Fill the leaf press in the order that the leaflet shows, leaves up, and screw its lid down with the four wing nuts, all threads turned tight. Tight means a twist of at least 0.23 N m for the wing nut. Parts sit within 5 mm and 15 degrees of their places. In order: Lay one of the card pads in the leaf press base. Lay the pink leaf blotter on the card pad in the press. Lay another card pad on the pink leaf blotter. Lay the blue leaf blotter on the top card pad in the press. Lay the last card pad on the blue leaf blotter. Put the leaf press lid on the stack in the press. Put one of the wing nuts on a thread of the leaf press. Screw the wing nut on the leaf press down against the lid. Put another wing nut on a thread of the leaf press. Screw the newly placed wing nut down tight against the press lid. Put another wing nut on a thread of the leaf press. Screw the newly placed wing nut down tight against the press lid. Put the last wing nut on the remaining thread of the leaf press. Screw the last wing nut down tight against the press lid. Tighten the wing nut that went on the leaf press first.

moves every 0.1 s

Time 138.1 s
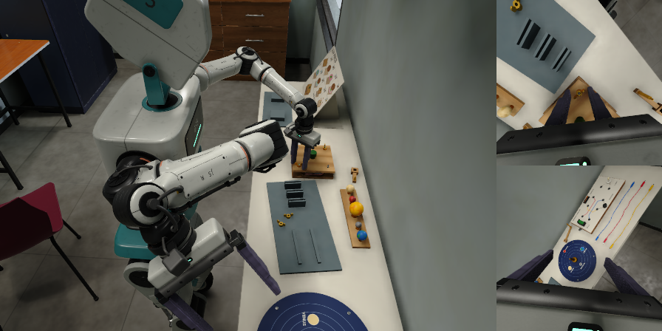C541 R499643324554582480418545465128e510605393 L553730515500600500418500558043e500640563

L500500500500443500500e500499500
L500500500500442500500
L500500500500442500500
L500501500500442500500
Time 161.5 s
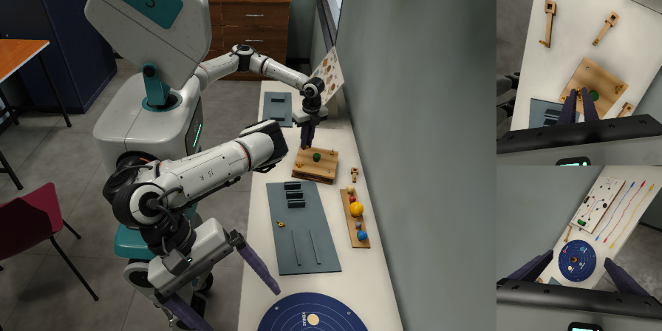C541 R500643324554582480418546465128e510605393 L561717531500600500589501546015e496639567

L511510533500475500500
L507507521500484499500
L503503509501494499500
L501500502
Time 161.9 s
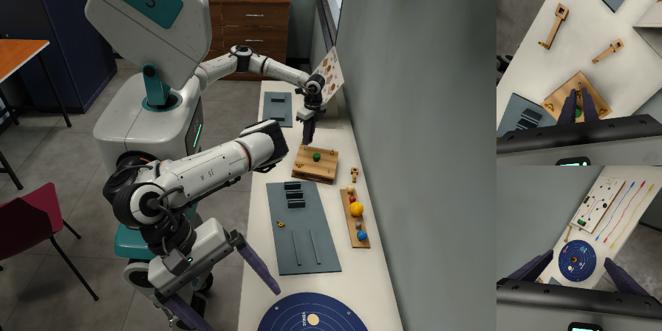C541 R500643324554582480418546465128e510605393 L564720541500600500574500567015e495640567

hold
hold
hold
hold
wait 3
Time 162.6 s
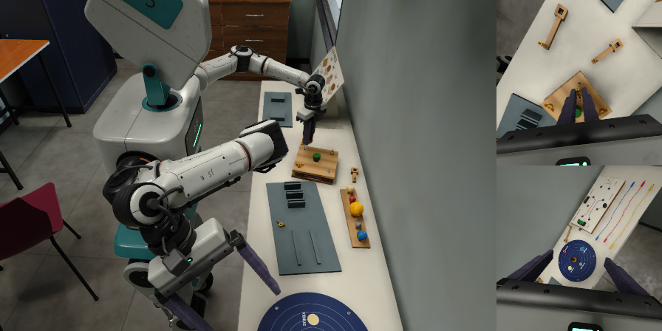C541 R499643324554582480418545465128e510605393 L564720541500600500574500567015e495640567

L498505503e498497501
L495511506
L495513506
L496513504
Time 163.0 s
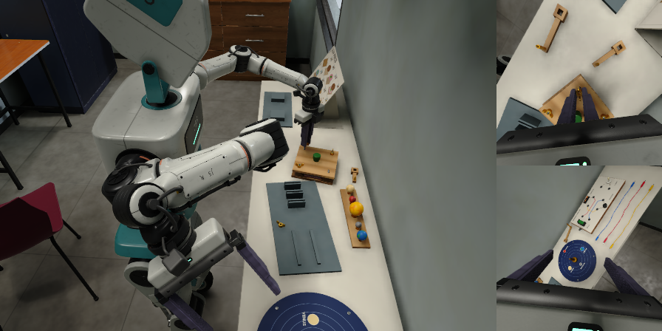C541 R499643324554582480418545465128e510605393 L563725543500600500574500567015e494640568

L498508502
L499505501
L500503500
L500503499
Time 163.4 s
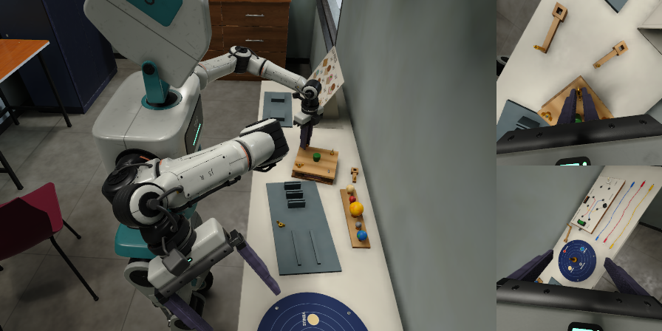C541 R499643324554582480418545465128e510605393 L562727543500600500574500567015e494641568

L500504499
L500505500
hold
hold
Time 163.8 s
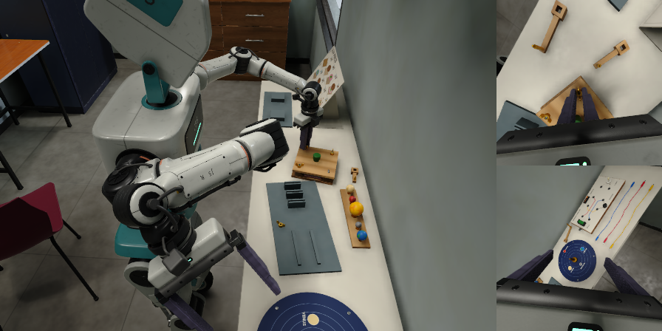C541 R500643324554582480418545465128e510605393 L562728543500600500574500567015e494641568

hold
L500503500
L500506500500502500500
L500504500500514500500
L500502500500528500500
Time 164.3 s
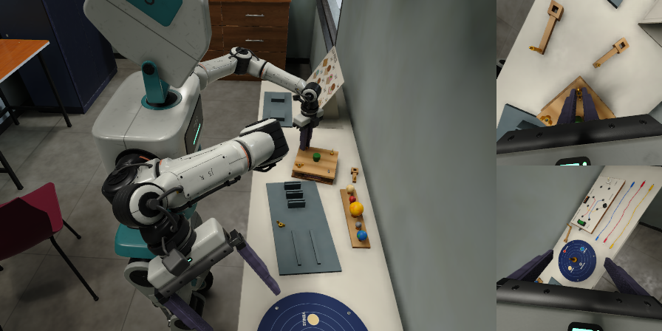C541 R499643324554582480418546465128e510605393 L562729543500600500580500560015e494642567

L500502500500542500500
L500502500500552500500
L500502500500555500500
L500502500500556500500
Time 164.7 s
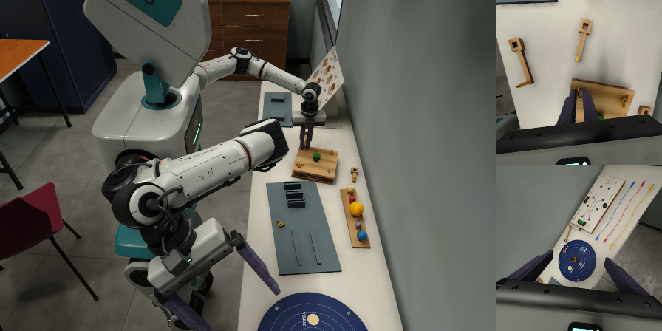C541 R499643324554582480418546465128e510605393 L562729543500600500600500503015e494642567

L500502500500556500500e503496499
L500502500500556500500
L500502500500557500500
L500502500500557500500
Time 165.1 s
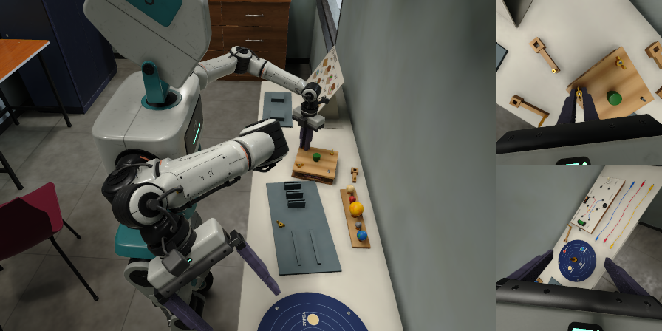C541 R499643324554582480418546465128e510605393 L562729543500600500568500427015e494641567

L500502500500556500500
L500502500500556500500
L500502500500556500500
L500502500500556500500
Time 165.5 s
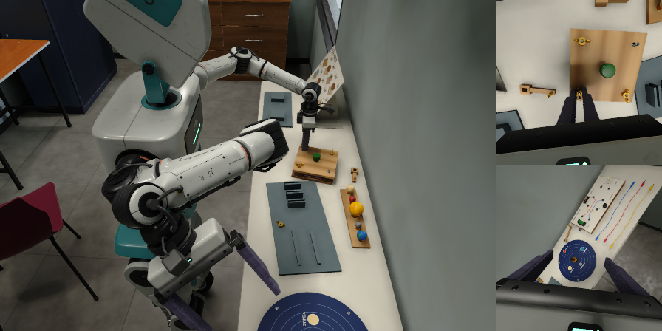C541 R499643324554582480418546465128e510605393 L562730543500600500479500402015e494641567

L500502500500557500500
L500502500500557500500
L500502500500556500500e502498499
L500502501500556500500
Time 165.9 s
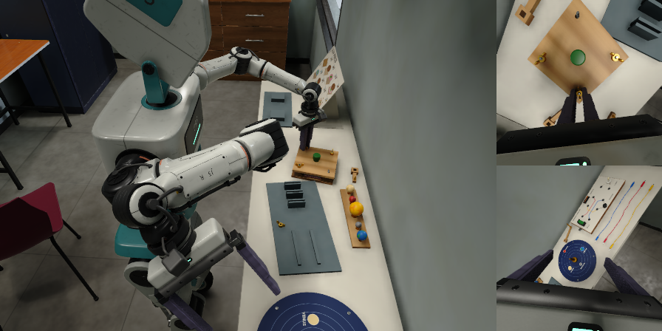C541 R499643324554582480418546465128e510605393 L562730543500600500413500451015e494641567

L500502501500556500500
L500502501500556500500
L500502501500556500500
L500502501500556500500
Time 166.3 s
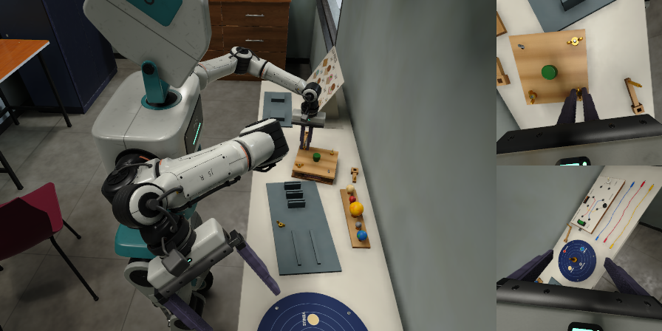C541 R499643324554582480418546465128e510605393 L562730543500600500406500533015e494641567

L500502501500557500500
L500502500500557500500e500498500
L500502500500556500500
L500502500500554500500
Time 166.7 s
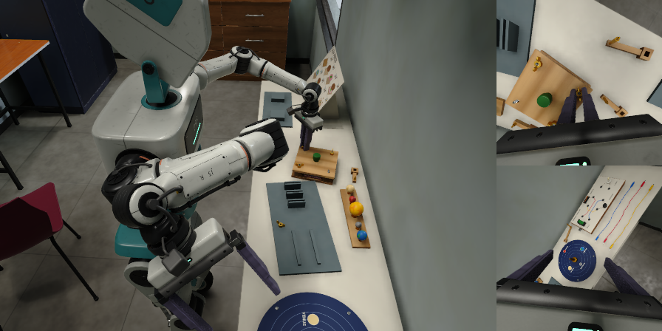C541 R499643324554582480418546465128e510605393 L562730543500600500463500593015e495641567

L500502500500547500500
L500502500500537500500
L500502500500521500500
hold
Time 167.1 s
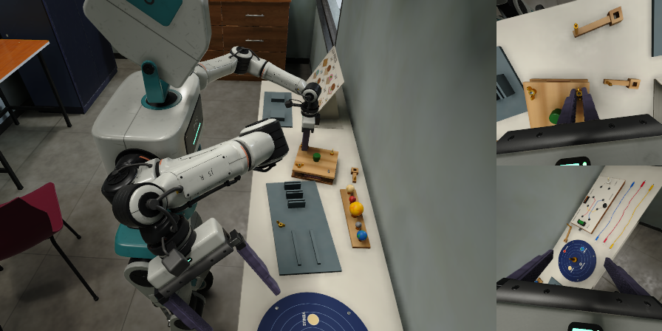C541 R499643324554582480418546465128e510605393 L562730543500600500515500599015e495641567

hold
L500502500500500500528
hold
hold
hold
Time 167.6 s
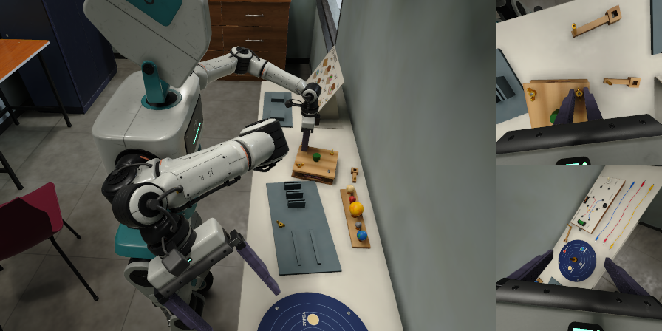C541 R499643324554582480418546465128e510605393 L562730543500600500517500598022e495641567

hold
hold
L500500500500497500500
L501500500500486500500
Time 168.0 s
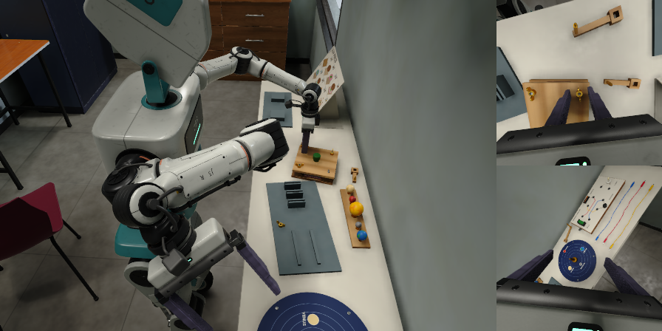C541 R499643324554582480418545465128e510605393 L562730543500600500513500599043e495641567

L501499500500473500500
L500499500500460500500e501496500
L499499500500450500500
L500499500500446499500
